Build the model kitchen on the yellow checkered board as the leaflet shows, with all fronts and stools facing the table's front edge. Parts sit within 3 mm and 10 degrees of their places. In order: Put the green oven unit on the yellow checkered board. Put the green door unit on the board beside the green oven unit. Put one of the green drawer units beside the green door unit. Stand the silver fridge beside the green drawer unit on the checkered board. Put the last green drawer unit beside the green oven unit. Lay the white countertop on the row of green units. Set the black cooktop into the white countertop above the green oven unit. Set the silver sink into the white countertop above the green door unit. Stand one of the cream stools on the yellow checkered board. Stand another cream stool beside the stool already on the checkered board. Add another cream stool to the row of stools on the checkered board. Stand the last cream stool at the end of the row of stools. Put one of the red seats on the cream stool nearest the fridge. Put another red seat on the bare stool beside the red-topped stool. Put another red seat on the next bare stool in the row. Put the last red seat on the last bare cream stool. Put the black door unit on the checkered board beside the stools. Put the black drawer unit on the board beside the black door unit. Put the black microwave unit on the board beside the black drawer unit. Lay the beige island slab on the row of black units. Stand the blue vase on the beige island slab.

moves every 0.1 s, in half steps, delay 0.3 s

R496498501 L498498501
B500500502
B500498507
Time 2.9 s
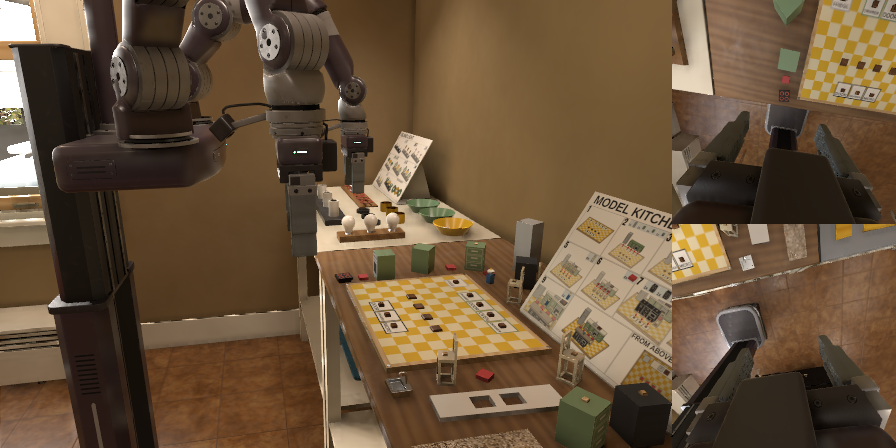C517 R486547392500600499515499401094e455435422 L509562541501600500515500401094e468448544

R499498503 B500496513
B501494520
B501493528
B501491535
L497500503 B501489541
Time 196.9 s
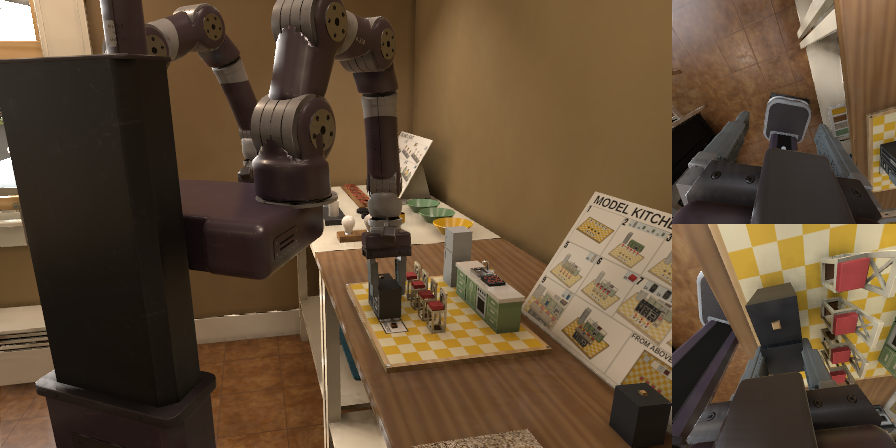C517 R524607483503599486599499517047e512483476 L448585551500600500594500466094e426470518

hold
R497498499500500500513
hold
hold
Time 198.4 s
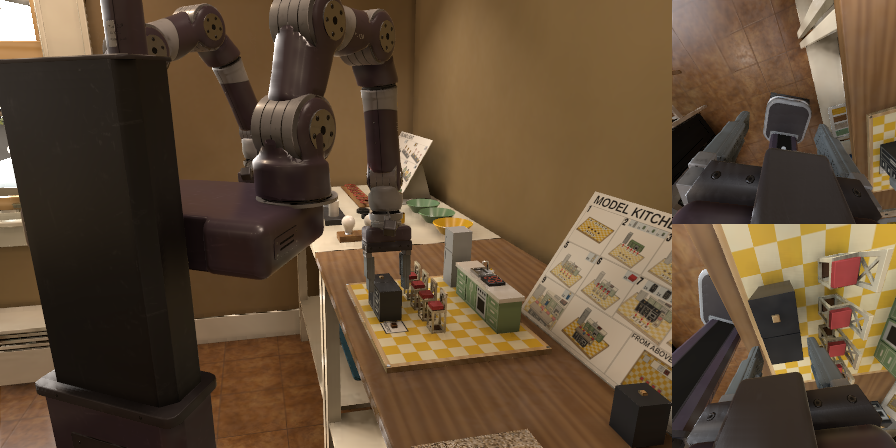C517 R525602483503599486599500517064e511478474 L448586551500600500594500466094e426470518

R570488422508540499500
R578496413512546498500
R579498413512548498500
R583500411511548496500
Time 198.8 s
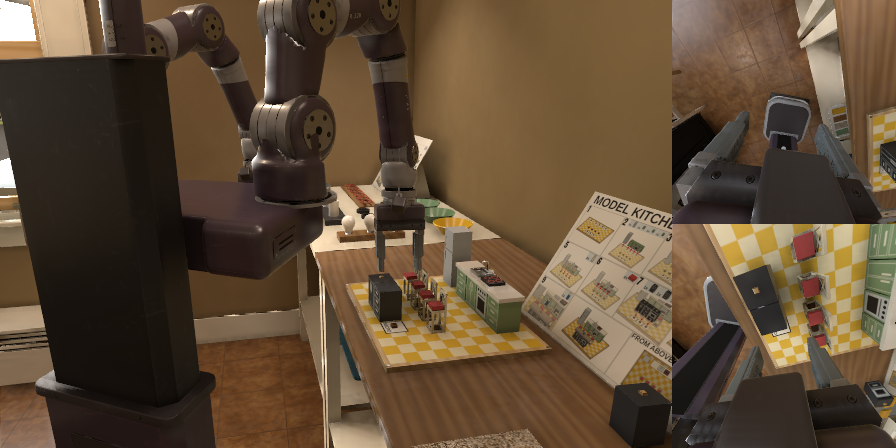C517 R531590475501599488600500502064e513468464 L448586551500600500594500466094e426470518

R584504409509548495500
R584506407505548496500
R584510407499548498500
R584516407497548497500
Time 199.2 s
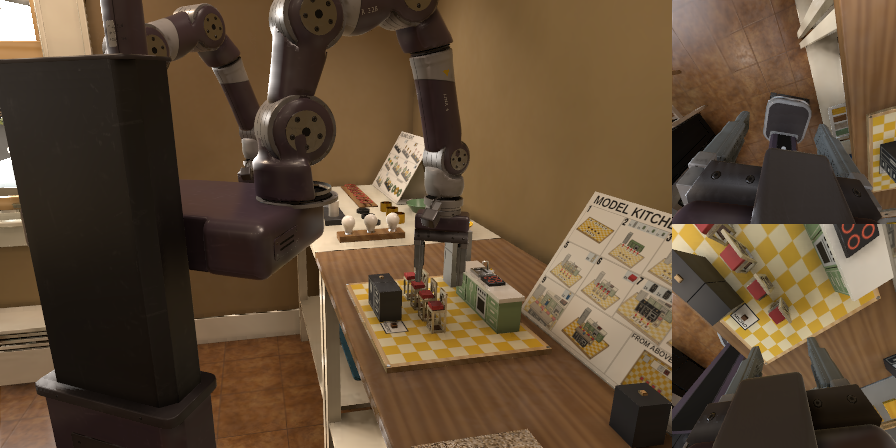C517 R548590456499600498595500469064e525468449 L448585551500600500594500466094e426470518

R583520405497550497500
R583522405497550499500
R583522405497548499500
R583522405497548499500
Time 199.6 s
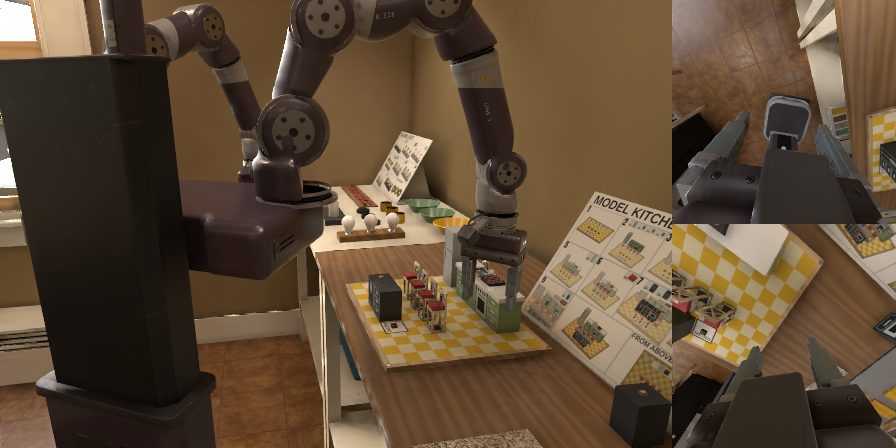C517 R566593437500600501579501438064e535473435 L448586551500600500594500466094e426471518

R585520404499548498500
R582516408499546496500
R579514411497546497500
R566510424497540499500
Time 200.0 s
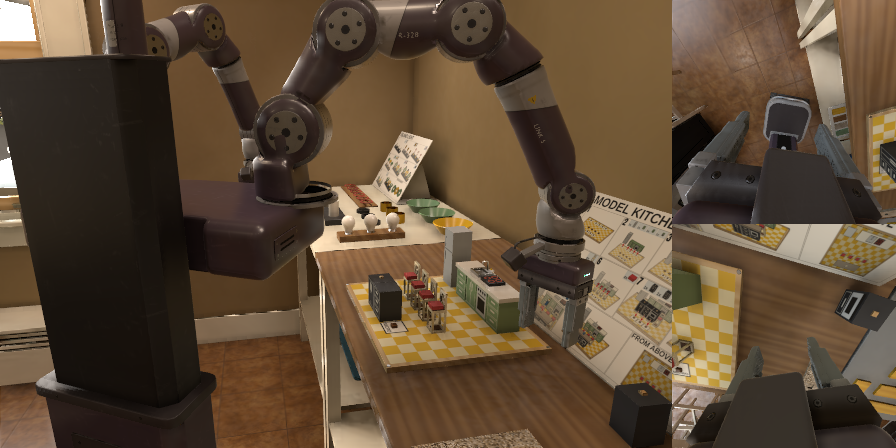C517 R583598416500600501552501415064e544483423 L448585551500600500594500466094e426470518

R553508439497530499500
R536506458499520496500
R520504474499514498500
R508500487
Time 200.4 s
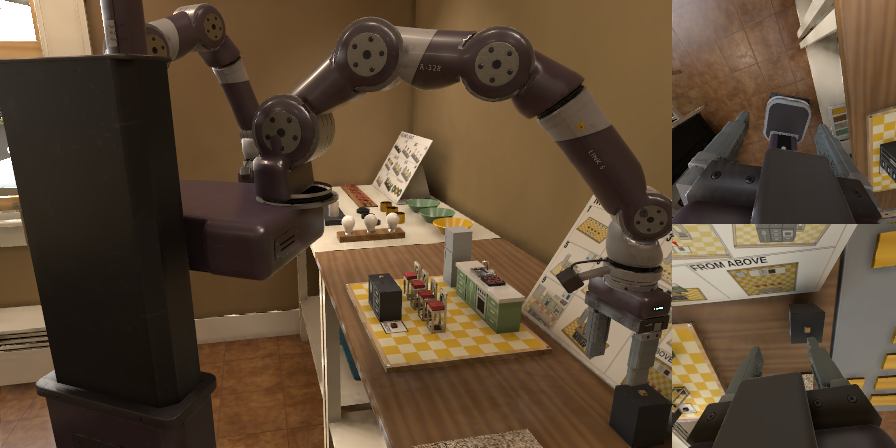C517 R599601398500600500523500403064e550496413 L448585551500600500594500466094e426471518

hold
hold
R497498499499500498500
hold
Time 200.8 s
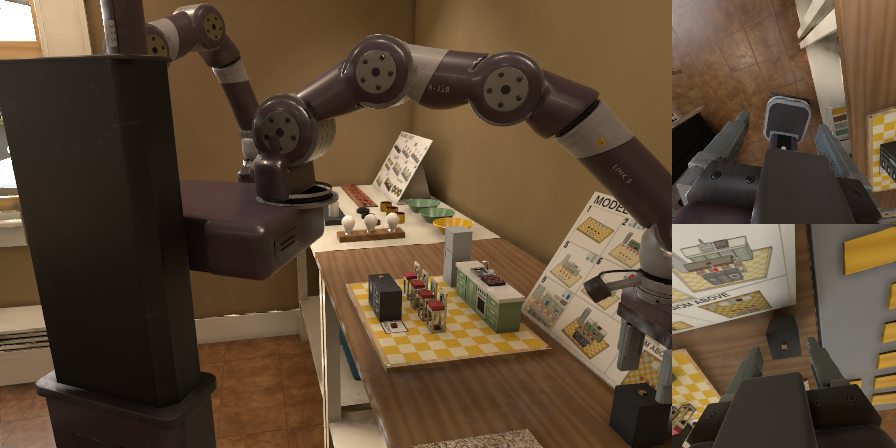C517 R605602392500600500512500401064e552502410 L448585551500600500594500466094e426471518

hold
hold
R498510501
R496522501
R496530499
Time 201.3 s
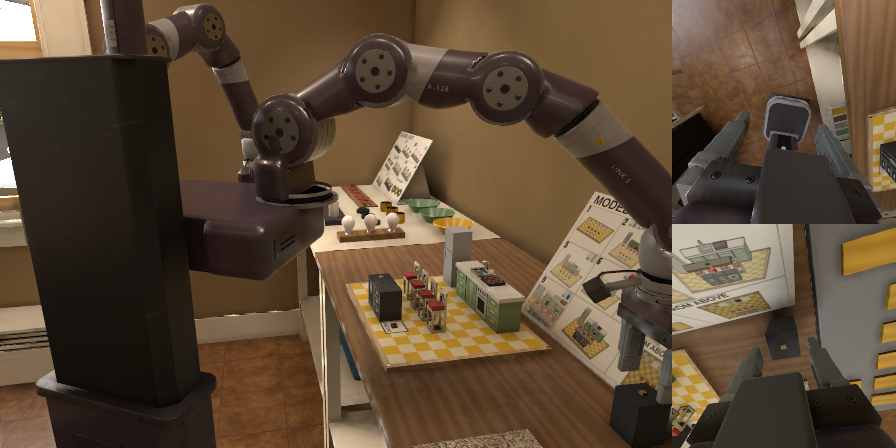C517 R605602392501600500512500401064e552502410 L448585551500600500594500466094e426471518

R497530499
R496530499
R498524501
R497514499
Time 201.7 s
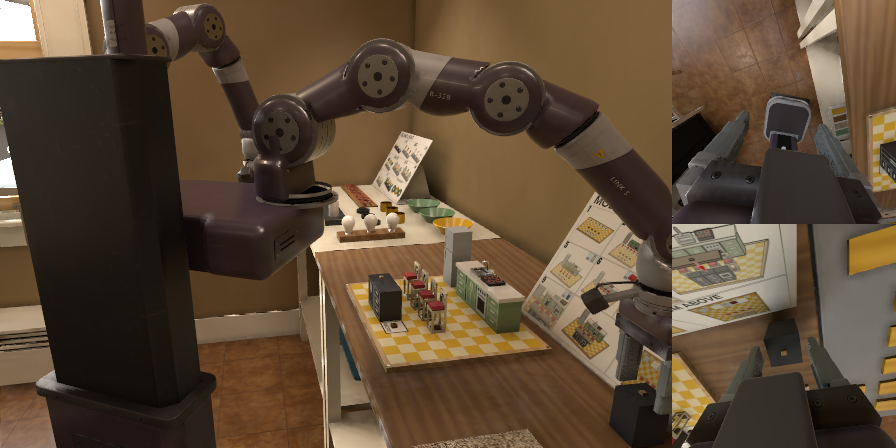C517 R604607392501600500512500401064e552505410 L448585551500600500594500466094e426471518

R497506499
R497500499
hold
R498498501500500500471
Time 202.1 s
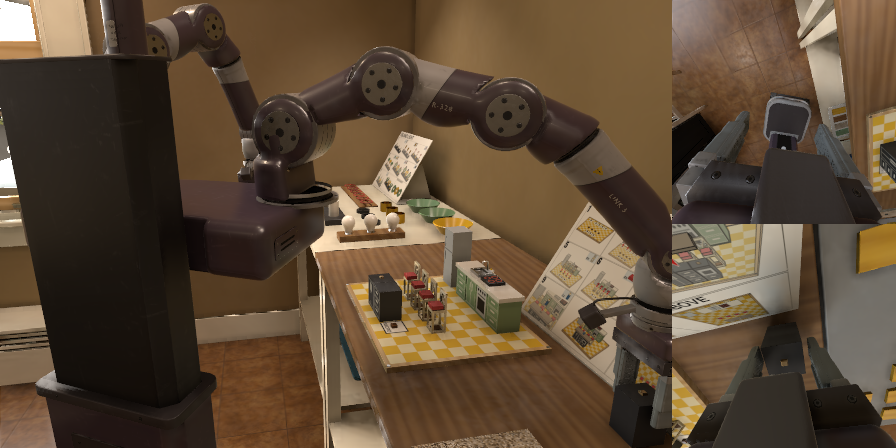C517 R604612392501600500512500401064e553510409 L448585551500600500594500466094e426471518

hold
hold
hold
hold
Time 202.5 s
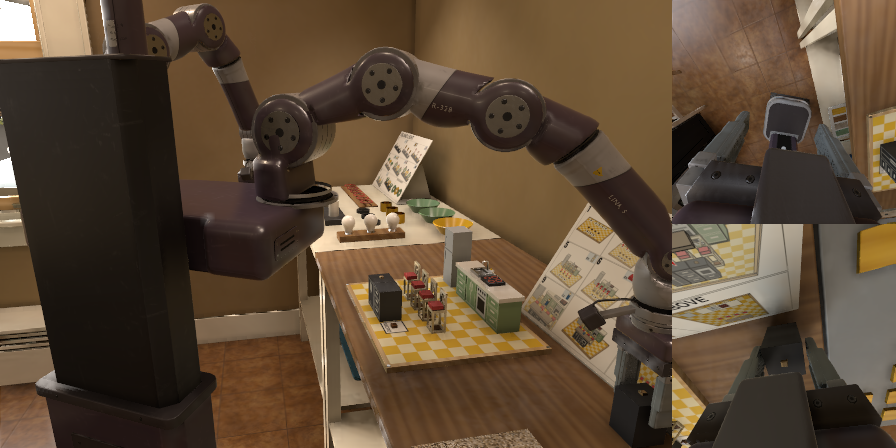C517 R604612392501600500512500401047e553510409 L448585551500600500594500466094e426471518

hold
R494488502500498500500
R488474508500494500500
R474454522500486500500
R458436536500478500500
R438422554501468502500
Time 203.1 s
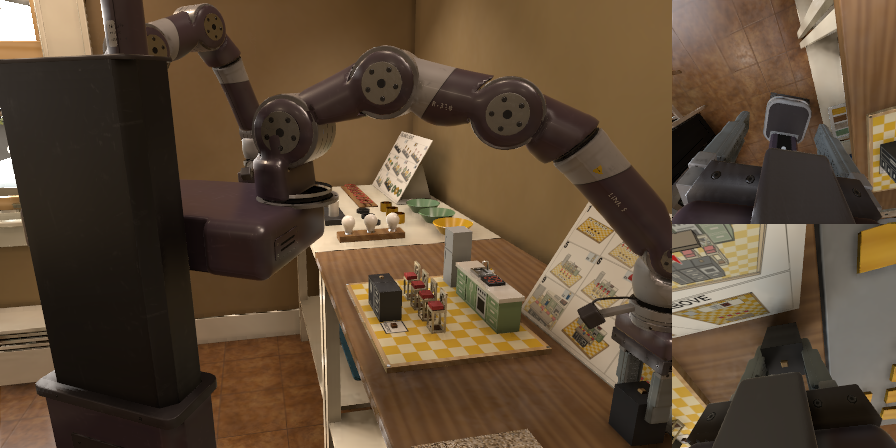C517 R604611392501600500513499401047e553509410 L448585551500600500594500466094e426471518

R426418566501460502500
R420426573501454502500
R417438576501452504500
R415460577501454504500
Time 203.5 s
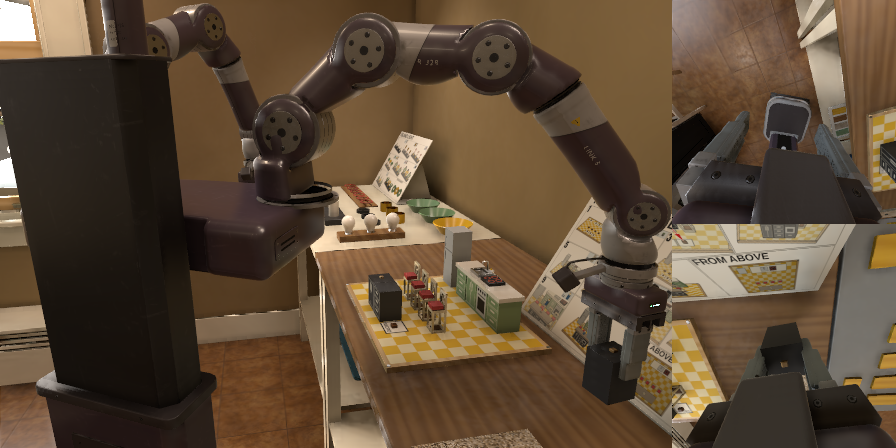C517 R595597402502600499532499405047e548493414 L448585551500600500594500466094e426471518

R417478576503454501500
R417490576503452501500
R417496576501452502500
R414498575501452502500
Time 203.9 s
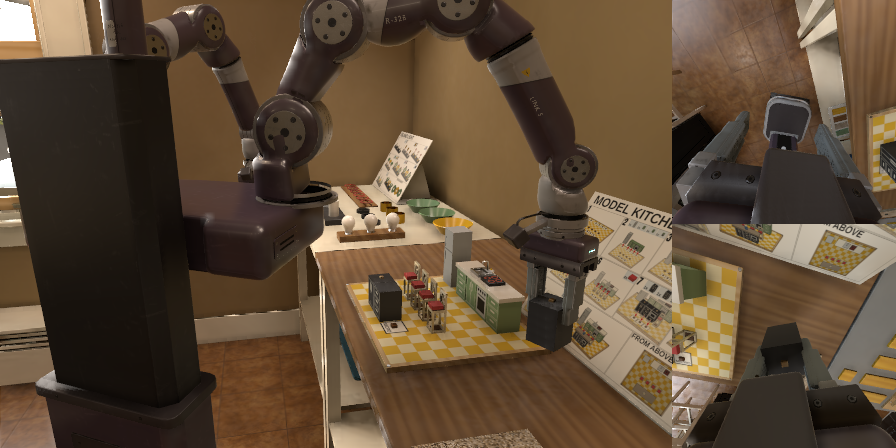C517 R578587418502600499561498421047e538475424 L448586551500600500594500466094e426471518

R416498574501452502500
R416498574503452501500
R417498576503452501500
R417498576501452502500
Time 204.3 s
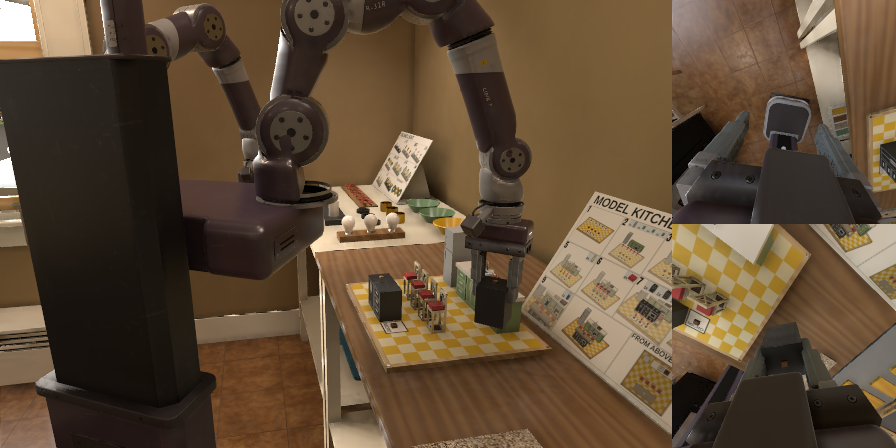C517 R562586435502600499584498446047e530468433 L448586551500600500594500466094e426471518

R416502574501452502500e460494550
R417514572503454503500e465506551 Le500502500
R422530568503456503500e477520555 Le501500502
R434550559503462501500e493540560 Le501498504
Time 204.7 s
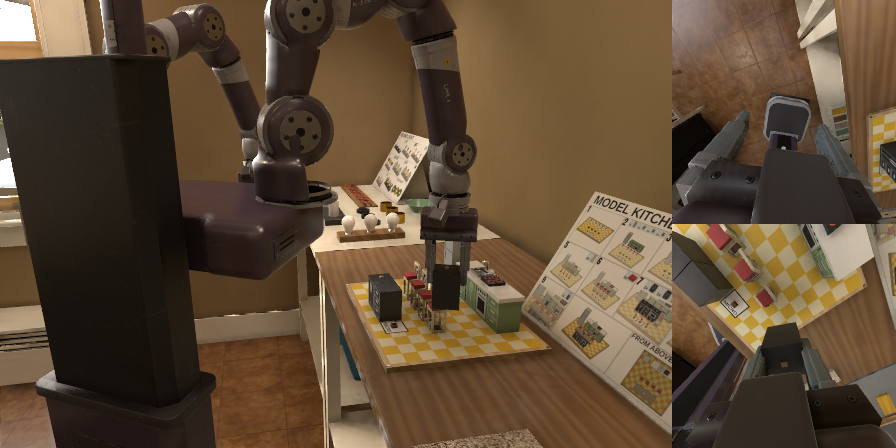C517 R546586451502600499598498478047e522464444 L448586551500600500594500466094e426471518

R446566546501470502500e502556559 Le501500504
R461564533500478500500e499558545 Le501500504
R474550522502486499500
R487532511502492499500
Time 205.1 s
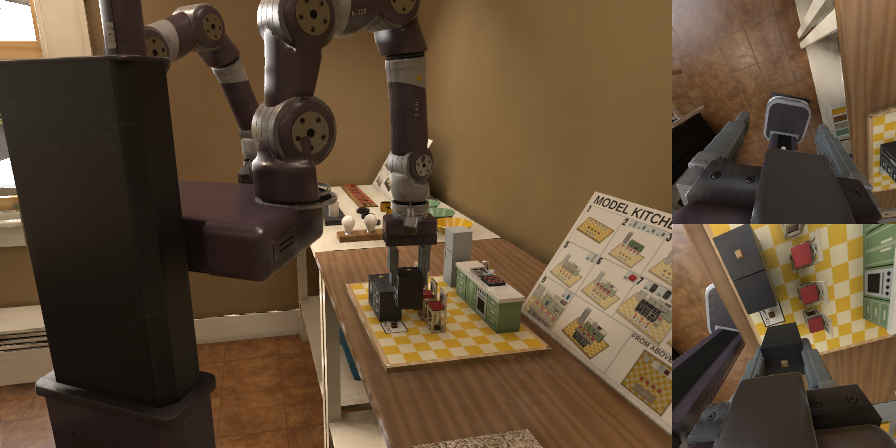C517 R531595466501600500600499508047e518468456 L448585551500600501594500466094e426470518

R494520502
hold
hold
R498498501
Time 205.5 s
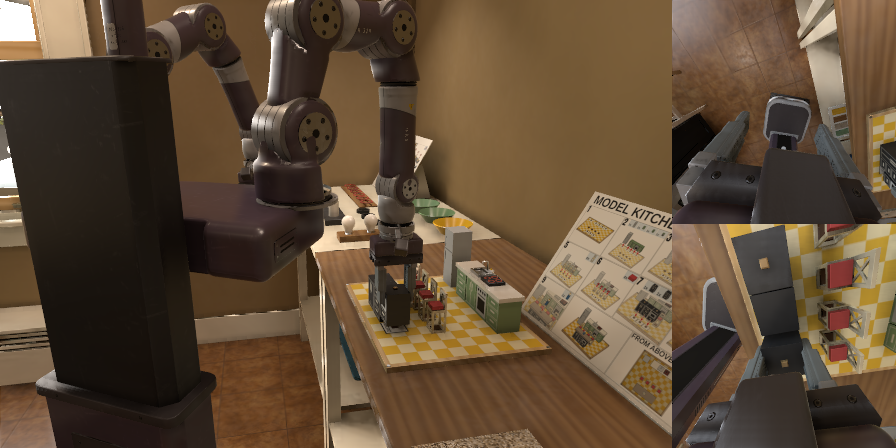C517 R527605470500600500599500517047e518478463 L448586551500600500594500466094e427470518

hold
hold
hold
hold
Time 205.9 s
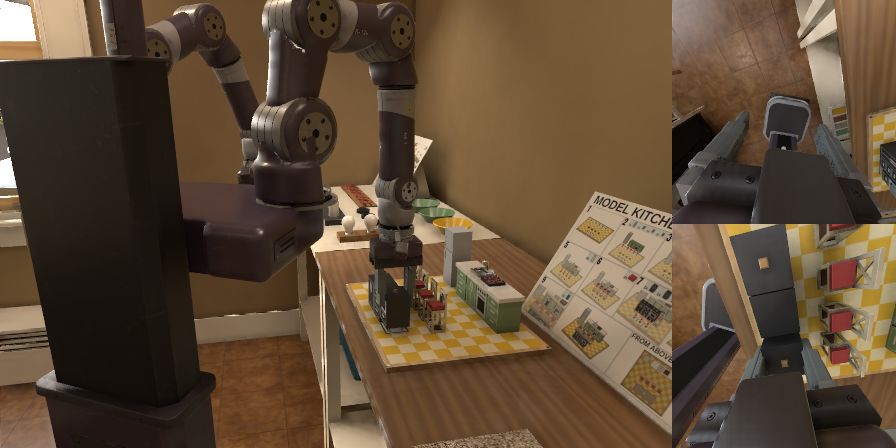C517 R527606470501600501599499517047e517480463 L448586551500600500594500466094e427470518

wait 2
R499502503
R498504507e505506513
R498506505e509506514
R499506503
R499506498
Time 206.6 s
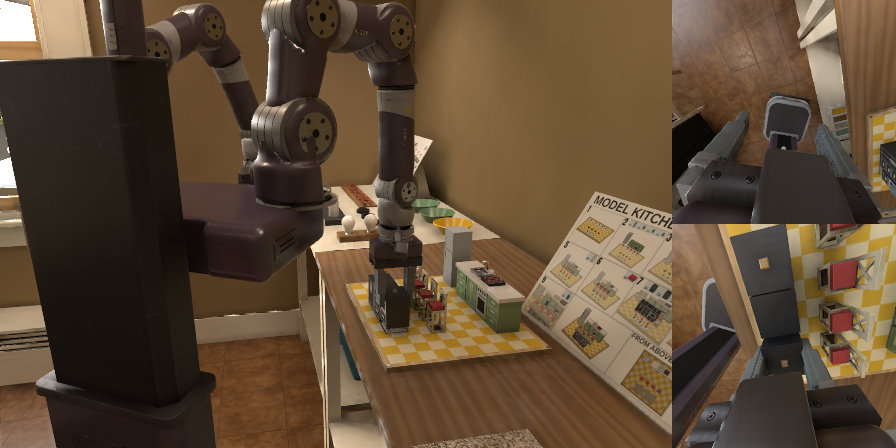C517 R527606470500600501599499517047e517480463 L448586551500600500594500466094e427470518

R499504498
R497506499
R497504499
R497502499
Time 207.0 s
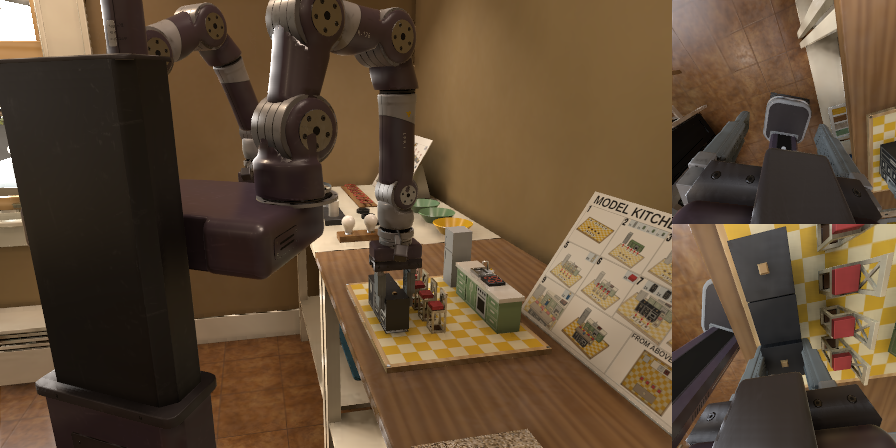C517 R527608471500600501599500517047e518482464 L448586551500600500594500466094e427470519

hold
hold
R499498498500500500513
hold
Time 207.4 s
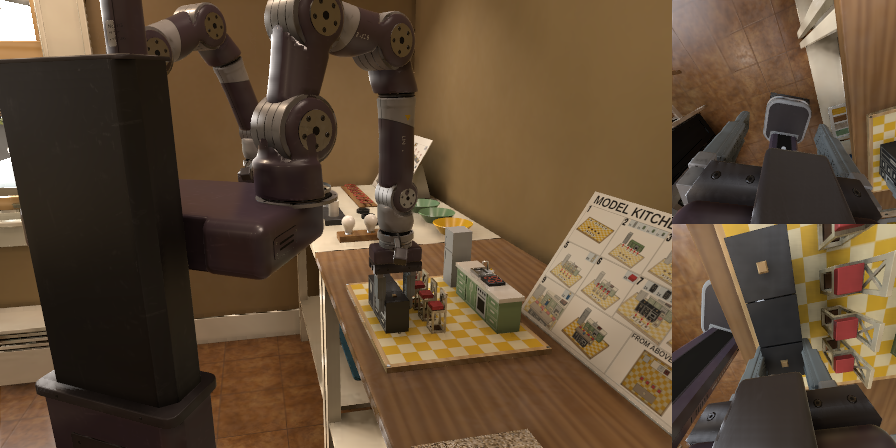C517 R527609471500600501599499517047e517483464 L448586551500600500594500466094e427470519

hold
R500496500
hold
hold
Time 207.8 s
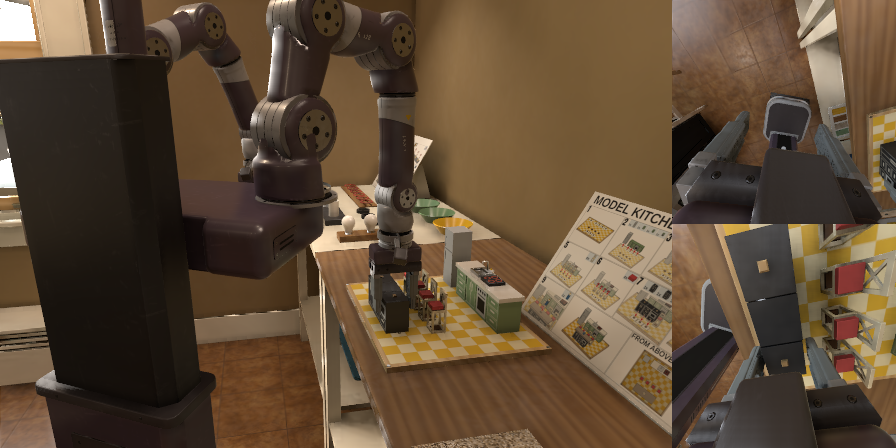C517 R526609471500600501598500517060e518483464 L448586551500600500594500466094e427470519

hold
hold
R497484499500500500514
R497466499 Le498504494
R499448496500502500500e502448499 Le498504494
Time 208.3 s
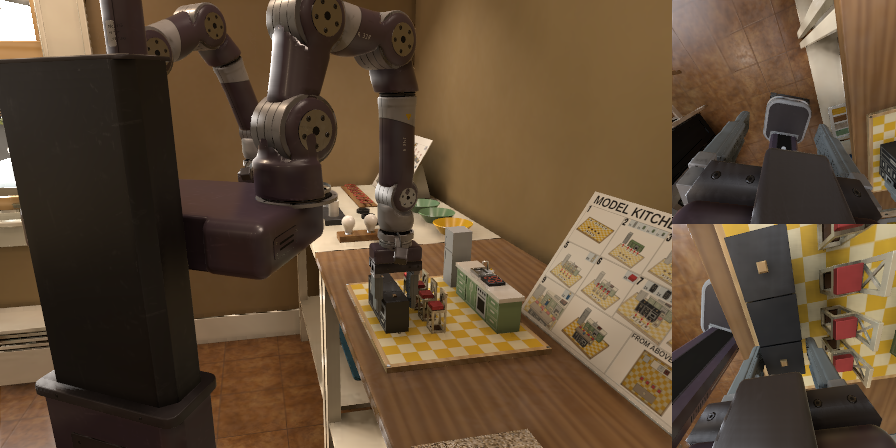C517 R527609471500600501599499517060e518483464 L448586551500600500594500466094e427470519

R500438489500506500500e505440496 Le499502496
R506450470500516500500e510452481 Le499500498
R511472447500526500500
R518490419500540500500
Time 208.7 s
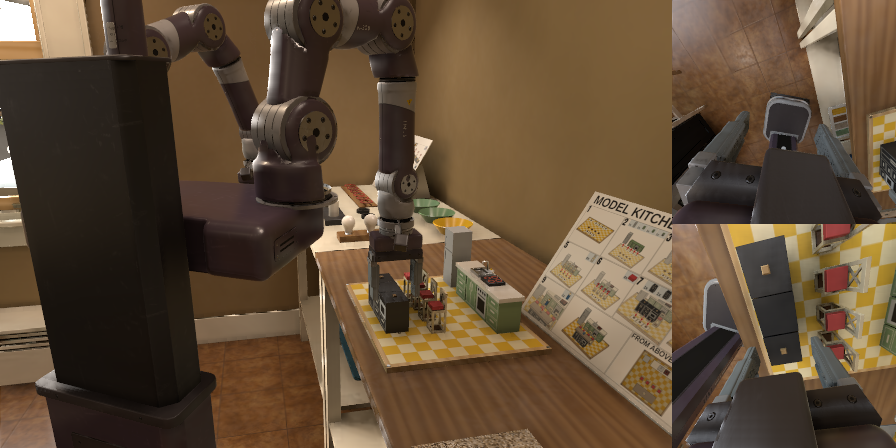C517 R527601471501600501599499516074e518477464 L448585551500600500594500466094e426470518

R525498398500550500500
R530500386498558501500
R528500382498562501500
R528504382498562501500
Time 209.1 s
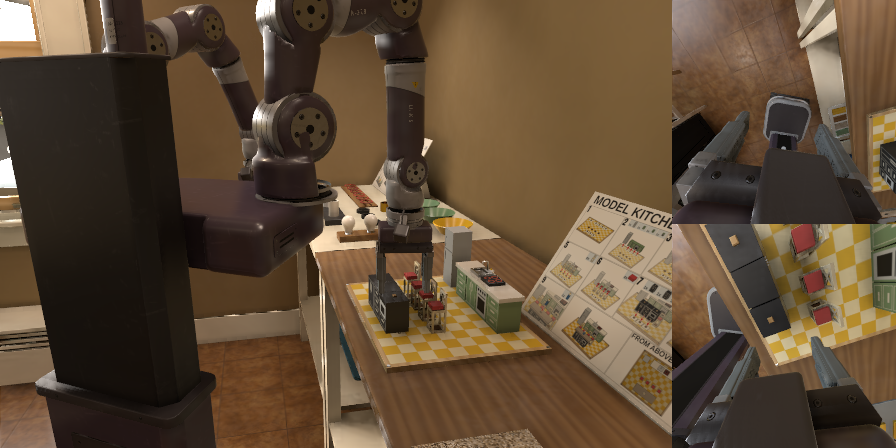C517 R530595458501600501600499493074e518470454 L448586551500600500594500466094e426471518

R526506383500562500500
R526508381499562498500
R525514379497562499500
R527534378498562501500
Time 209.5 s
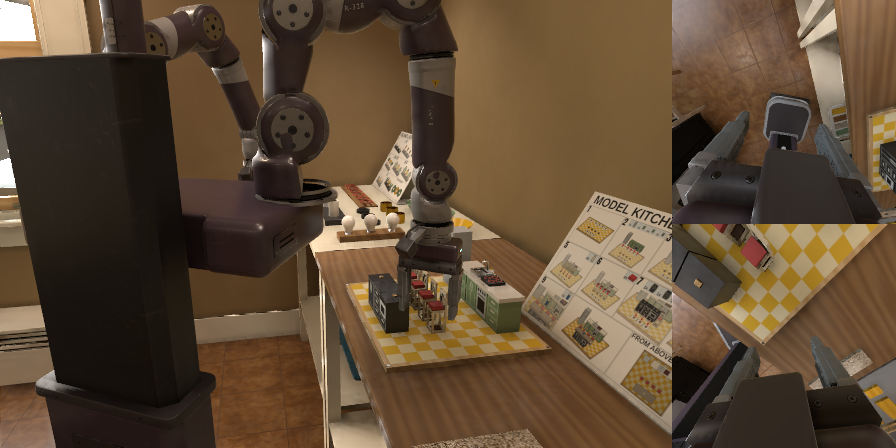C517 R538595433500600501588500452074e523469435 L448586551500600500594500466094e426471518

R530554379498562501500
R529566384496560499500
R526570393496554499500
R520564412497544499500
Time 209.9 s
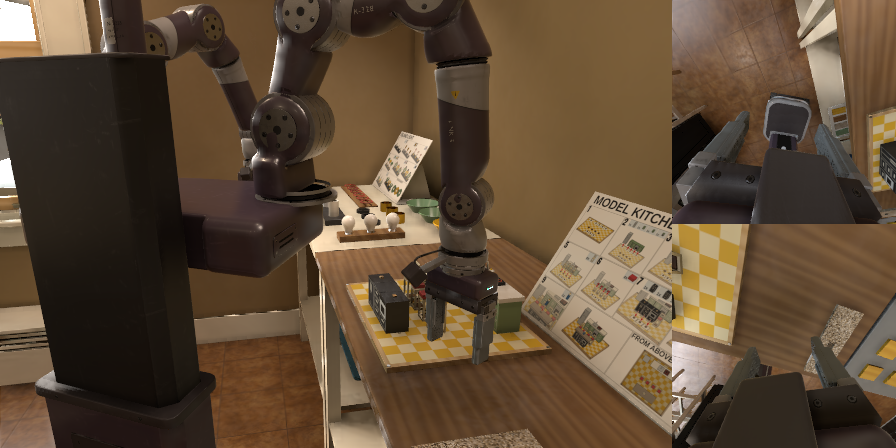C517 R544600408500600502558501418074e528473416 L448585551500600500594500466094e426471518

R514550431497534499500
R508534457497522499500
R503520478497512499500
R499510492
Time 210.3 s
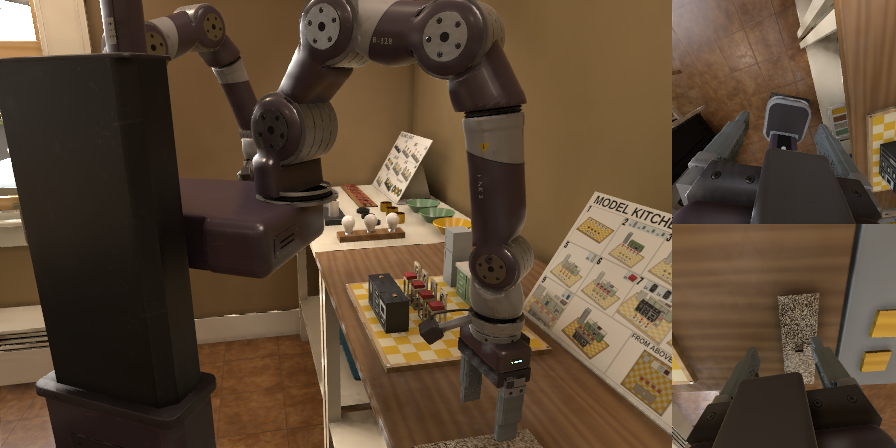C517 R549614387501600501525501403074e533488399 L448585551500600500594500466094e426471518

hold
hold
hold
hold
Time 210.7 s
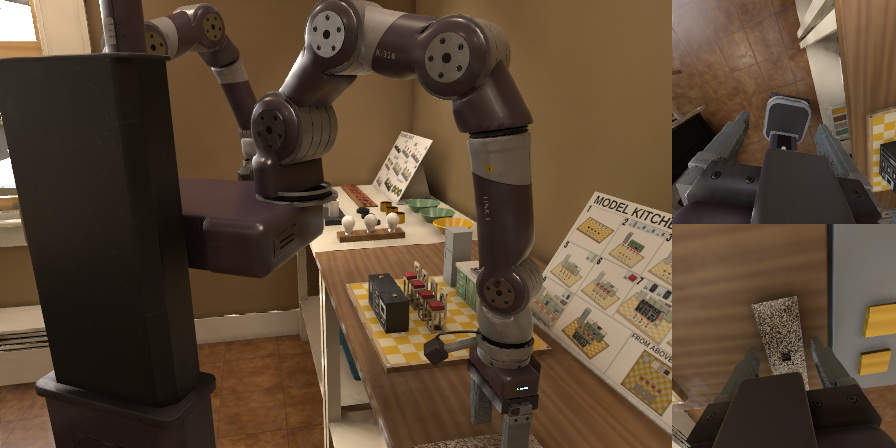C517 R550618383501600500518500402074e534493395 L448585551500600500594500466094e426471518

R497506499
R496514499
R496518499
R498516501
R498512501
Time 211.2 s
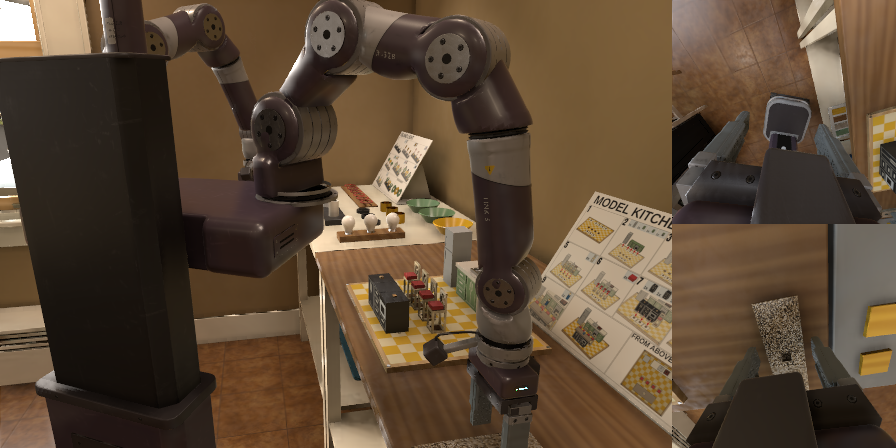C517 R550618383501600500518499402074e534494395 L448585551500600500594500466094e426471518

R498506501
hold
hold
R497498499500500500471
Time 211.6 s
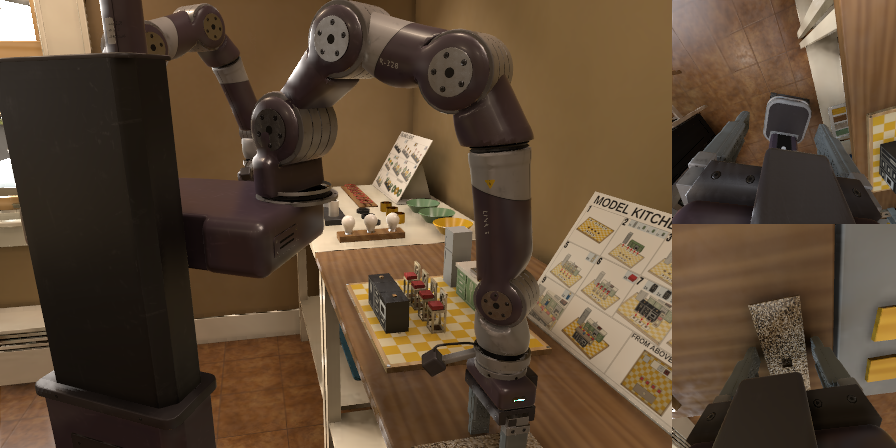C517 R550622383501600500518499402074e535497394 L448585551500600500594500466094e426471518

hold
hold
hold
hold
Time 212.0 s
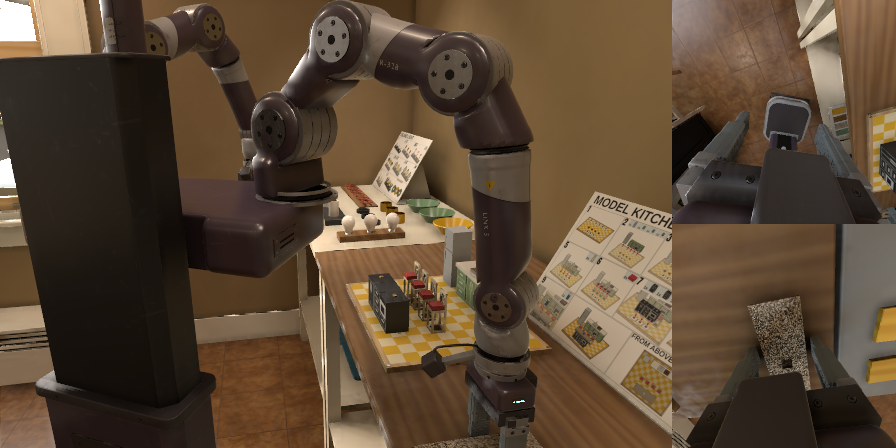C517 R550623383501600500518499402059e535498394 L448585551500600500594500466094e426471518

hold
R498486505500498500500
R495470515500494500500
R489446534500486500500
R483424553501478502500
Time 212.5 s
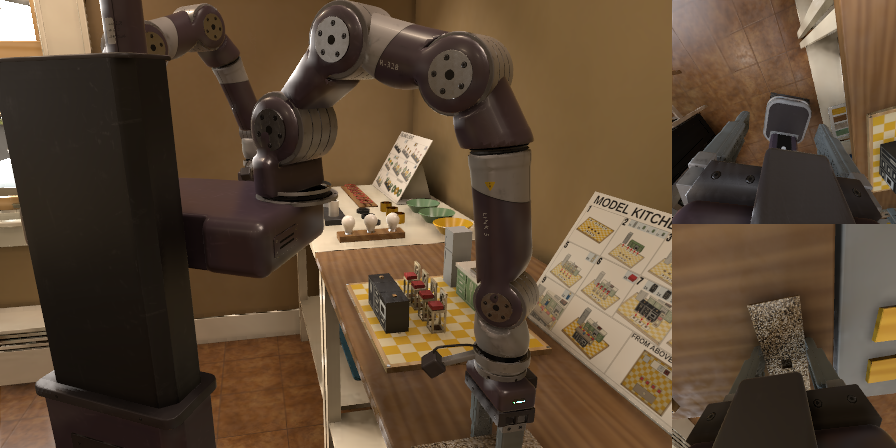C517 R550622383501600500518499402058e535498394 L448585551500600500594500466094e426471518

R478412576501468502500
R473410592501460502500
R468422602503454501500
R467436605503452501500
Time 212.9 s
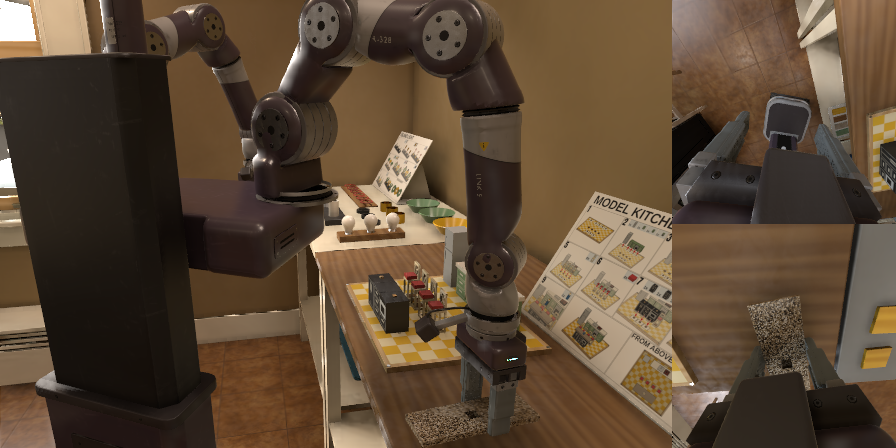C517 R548610392501600499530499405058e533487400 L448585551500600501594500466094e426471518

R466460607503452501500e478458582
R468480607501454502500e474482583 Le500502500
R468492607501454502500
R468496607502452499500
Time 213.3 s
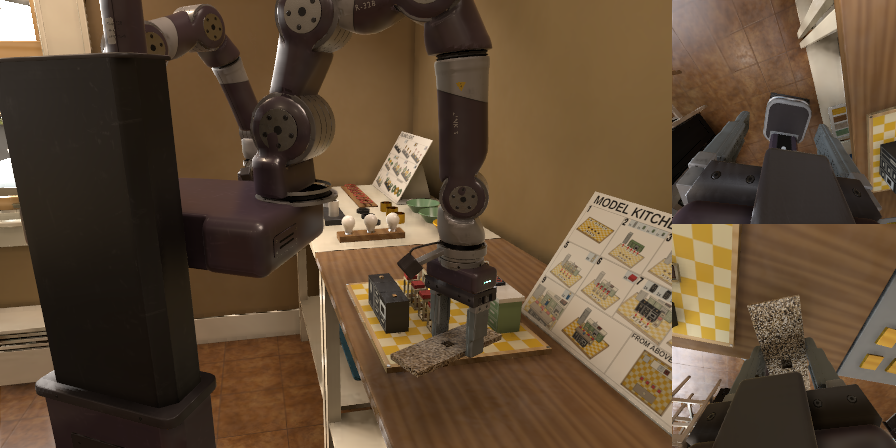C517 R542595413501600499559498419058e528471416 L448586551500600500594500466094e426471518

R466500607503452501500
R466500607503452501500
R468500607500452500500
R469500604500454500500
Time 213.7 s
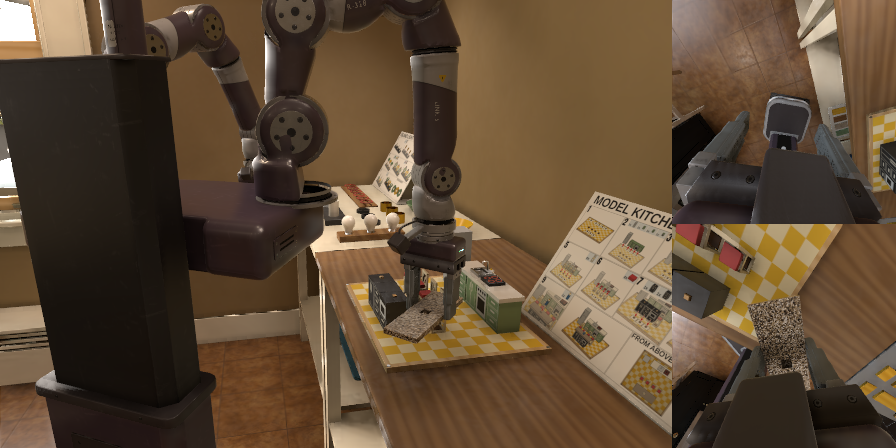C517 R537593436501600500583499444058e524468434 L448585551500600500594500466094e426471518

R469498604500454500500
R470496606502454499500
R472496601502454499500
R474496594500458500500
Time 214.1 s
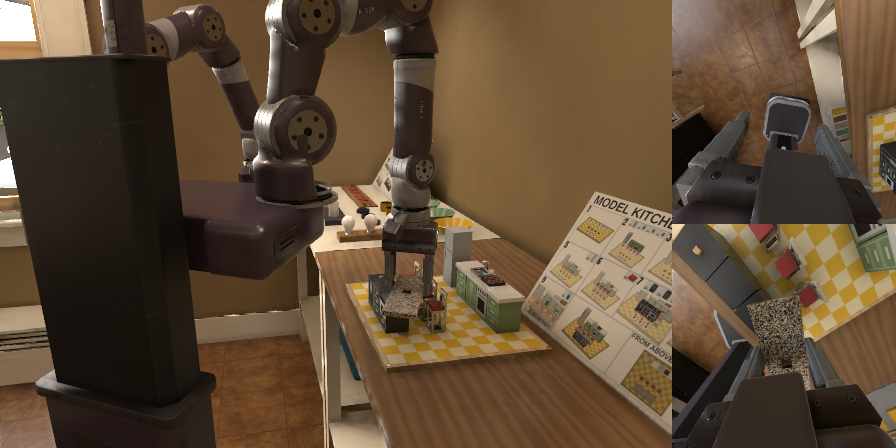C517 R531594459500600500597500474058e522468452 L448586551500600500594500466094e426471518

R479498578502466499500
R481504562503474501500
R487516541503482501500
R493528522500490500500
